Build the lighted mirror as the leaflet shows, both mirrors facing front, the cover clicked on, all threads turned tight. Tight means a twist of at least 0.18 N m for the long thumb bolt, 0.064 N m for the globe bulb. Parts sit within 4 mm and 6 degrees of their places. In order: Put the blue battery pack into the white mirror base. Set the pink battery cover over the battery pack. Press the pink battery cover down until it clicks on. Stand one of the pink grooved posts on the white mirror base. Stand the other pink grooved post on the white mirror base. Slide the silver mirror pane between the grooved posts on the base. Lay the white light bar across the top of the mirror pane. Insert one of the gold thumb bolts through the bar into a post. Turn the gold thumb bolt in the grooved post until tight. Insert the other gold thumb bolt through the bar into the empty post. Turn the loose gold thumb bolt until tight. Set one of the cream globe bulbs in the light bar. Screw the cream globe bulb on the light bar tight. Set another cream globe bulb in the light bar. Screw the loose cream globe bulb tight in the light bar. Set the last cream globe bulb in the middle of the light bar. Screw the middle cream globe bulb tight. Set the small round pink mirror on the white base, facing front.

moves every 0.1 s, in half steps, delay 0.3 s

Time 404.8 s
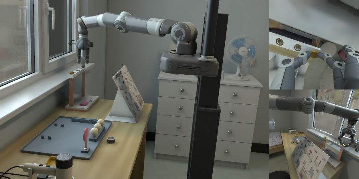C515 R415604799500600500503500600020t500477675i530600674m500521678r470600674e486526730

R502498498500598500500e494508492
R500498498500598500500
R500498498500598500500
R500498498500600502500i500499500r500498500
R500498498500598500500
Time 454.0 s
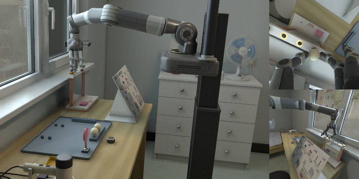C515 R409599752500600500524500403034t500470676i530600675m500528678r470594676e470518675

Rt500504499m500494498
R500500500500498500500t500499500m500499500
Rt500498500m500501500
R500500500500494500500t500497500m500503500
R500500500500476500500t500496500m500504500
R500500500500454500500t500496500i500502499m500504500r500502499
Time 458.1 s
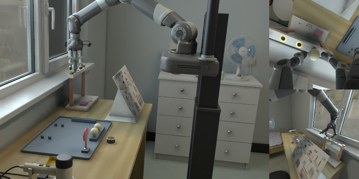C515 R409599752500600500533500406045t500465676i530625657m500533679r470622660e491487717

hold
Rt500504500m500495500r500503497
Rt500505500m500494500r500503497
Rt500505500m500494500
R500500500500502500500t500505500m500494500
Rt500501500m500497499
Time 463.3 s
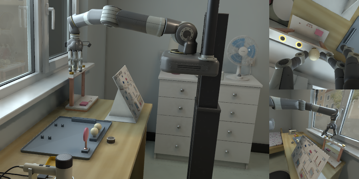C515 R409600752500600500524500403037t500468676i530594676m500529678r470596676e470517675

R502500500500410500500i500514493r500514492
R500500500500402500500i500517491r500517490
R498498500500398500500i500517490r500519488e505476514
R500498500500398500500i500516489r500514490
R502500500500400500500i500513490r500511492
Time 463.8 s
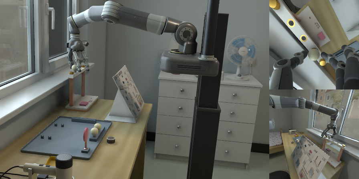C515 R409600752500600500581500441045t500465676i530605671m500533678r470606670e472510678

R500500500500400500500i500510492r500508494
R500500500500400500500i500506495r500505496
R500500500500400500500
R500498500500400500500r500501499
R500498500500400500500r500501499
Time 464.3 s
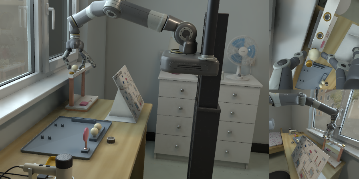C515 R409600752500600500594500535045t500464676i530623658m500533678r470623658e474503683

R500498500500402500500
R502500500500400500500
R502500500500400500500e511482519
R500500500500402500500
R500500500500404500500
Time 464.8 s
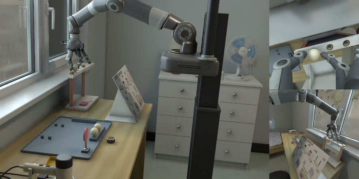C515 R409600752500600500524500597045t500464676i530625657m500533678r470625657e478496690

R500500500500422500500
R502498500500444500500
R500500498500470500500
R500500500
hold
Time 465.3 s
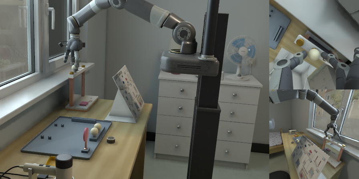C515 R409600752500600500447500585045t500464676i530625657m500533678r470625657e480492695

hold
Rt500504500m500495500
R500500500500502500500t500505500m500494500
Rt500505500
R500500500500502500500t500505500m500494500
Rt500501500m500498500
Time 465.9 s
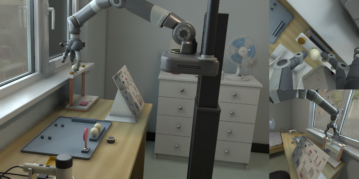C515 R409600752500600500444500583042t500466676i530625657m500531678r470625657e481492695

R500500498500504500500t500503499i500498501m500494498r500498501
R500500500500524500500t500506498i500493506m500489496r500493506
R500500500500546500500t500509497i500493506m500485495r500493506
R500498498500572500500i500492506r500492506
R500498498500594500500i500492506r500492506
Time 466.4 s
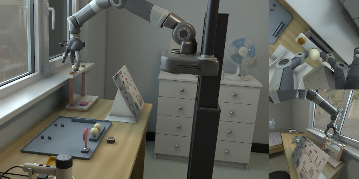C515 R409600752500600500448500586036t500469676i530623658m500528679r470623658e480492694

R500498500500604500500i500492506r500492506
R500498500500604500500i500492505r500492505e485524471
R500498500500604500500i500492505r500492505
R500498498500604500500i500492505r500492505
R500498500500604500500i500492505r500492505
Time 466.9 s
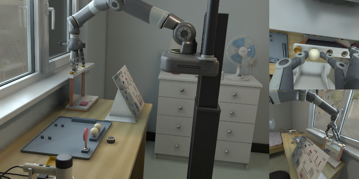C515 R409600752500600500527500596034t500470675i530611667m500527678r470611667e477497688

R500498500500604500500i500492504r500492504
R500498500502604500500
R500500498500602500500i500496502m500485496r500495502
R500500498500598500500i500497501r500496502e489534477
R500502498500590500500
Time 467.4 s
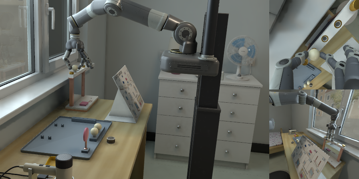C515 R409600752500600500596500529034t500470675i530599674m500528678r470599674e474504682

R500502498500580500500
R500502502500570498500
R502504504500558498500
R504504504500550500500
R502504502500546500500
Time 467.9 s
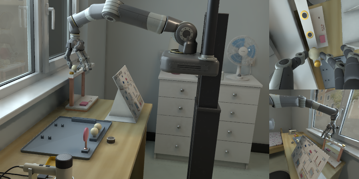C515 R409599751500600500585500447033t500470675i530595676m500527678r470594677e472511678

R502504504500544498500
R504504504500544498500
R504506504500542500500
R502506502500526500500
hold
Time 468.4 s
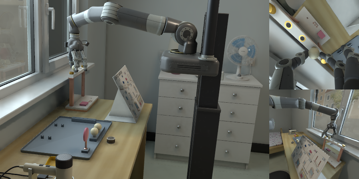C515 R409599751500600500552500415033t500471675i530595676m500527678r470594677e471515676

R506506504
hold
R500500500500500500500
hold
hold
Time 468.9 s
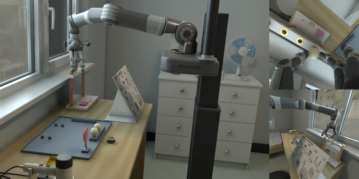C515 R409599751499600500539500408032t500471675i530595676m500526678r470594677e471515676

hold
R504502502t500507499m500489497
R506504504500500498500t500503500m500495499
R506504504t500499500m500501500
R506502504t500498500m500502500
Rt500497500m500503500
Rt500496500m500504500
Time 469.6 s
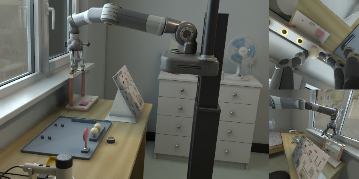C515 R409599751500600500539500408033t500470675i530595676m500527678r470594677e471515676

Rt500494500i500512494m500506500r500513493
Rt500496500i500517491r500519489
R500496500t500498500i500517490r500520488
R500480500i500516489m500501500r500518488
R500462500i500513490
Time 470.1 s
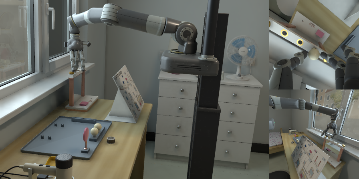C515 R409599752500600500539500408046t500464676i530604671m500533678r470604671e471515676

R498446496500498504500i500510492r500508494
R495440486500496508500i500506495
R482454457499494518500r500502498
R470476428501490526500
R464492414503488530500r500503497e521470409
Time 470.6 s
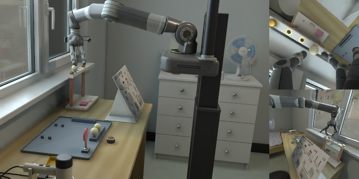C515 R409588751497600500540501408047t500464676i530623658m500534678r470623659e472508674

R464498412502488532500e522476411
R470500418502488534500e528474417
R476500421502488534500e532476421
R482502419504488532500
R486502417506488532500
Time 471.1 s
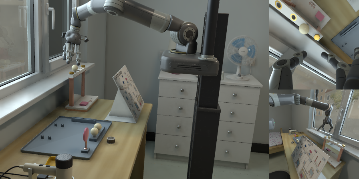C515 R399585729468595499547515413047t500464676i530624657m500534678r470622659e478499651

R492502416506486534500
R500502416506486532500e544488428
R506502412508488532500e546500422
R513502407510488533500e550512416
R523502403513486529500e558520411
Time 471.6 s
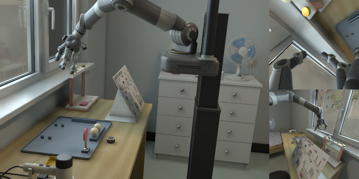C515 R395585706440580499550536421047t500464676i530624657m500534678r470622659e489494631

R531502403515486525500e565528409
R539502404515486519500e572530411
R543504406515486513500e578530418
R547510410516486505500e582524430
R550516414516486497500e583516440
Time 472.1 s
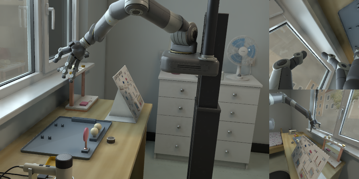C515 R402586679423563499548557433047t500464676i530624657m500534678r470622659e506500606

R556524419517486489500e578502456
R560532425515486483500
R561542437513486477500
R561550449513486473500
R558554459511486471500
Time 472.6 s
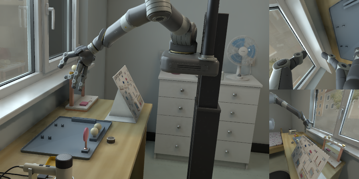C515 R417591656426567499559563450047t500464676i530624657m500534678r470622659e528502591

R556556469512486467500e505470510
R553554477510488466500
R551556483508488466500
R551558484506488464500
R553558487506488464500
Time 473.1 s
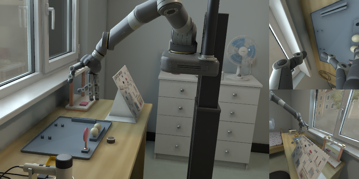C515 R433606645448585499580549466047t500464676i530624657m500534678r470622659e534495592

R553560485504488466500
R555562483504488466500e472524503
R553562485504490468500e476532497
R551558485501490470500e476530499
R543552488501492476500
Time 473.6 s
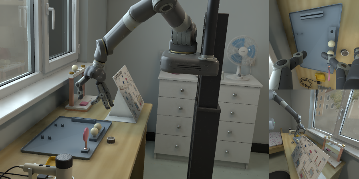C515 R449623640478597500595522478047t500464676i530624657m500534678r470622659e527495595

R534546492501494482500
R522538493499496486500
R510528497498498490500
R504516500
hold
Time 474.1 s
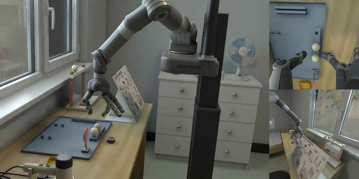C515 R460637637498600500599502485047t500464676i530624657m500534678r470622659e522503594

hold
R500500500
hold
hold
hold
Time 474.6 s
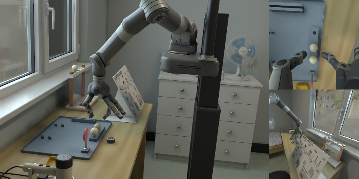C515 R461639637500600500599500485047t500464676i530624657m500534678r470622659e520504595

R500514502
R500528502500498500500
R500538502
R500540500
R500536500
R500530500
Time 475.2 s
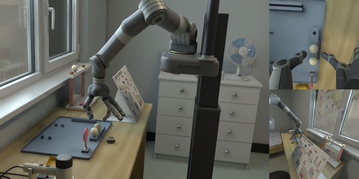C515 R461644637500600500599500486047t500464676i530624657m500534678r470622659e518508594

R500522500
R500516500
R500508500
hold
hold
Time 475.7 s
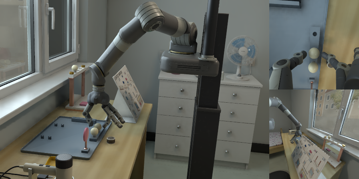C515 R461652637500600500599500486047t500464676i530624657m500534678r470622659e516514594

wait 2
Rt500504500m500494499r500503497
R500502502
Rt500504500m500495500
R500502500502502500500t500504500m500496500r500503497
Rt500504500m500496500
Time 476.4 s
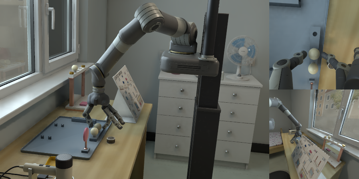C515 R461653637500600500599500486041t500466676i530624657m500530678r470622660e516514594

R502500500500500500500t500499500m500499500
Rt500502500i500499501m500496499r500503498
Rt500505499i500495505m500491498r500499500
Rt500508498i500493506m500488497r500494504
Ri500492506r500492506
